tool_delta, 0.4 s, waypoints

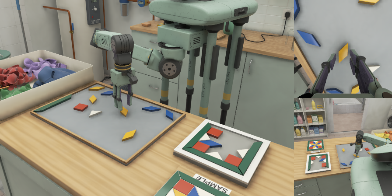R -88 521 966, 0 100 0, -80 0 -60, 40. Base. Camera 576, 1 46 89, 100 -1 0

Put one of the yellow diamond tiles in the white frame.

R500500522500500501500 B500500500
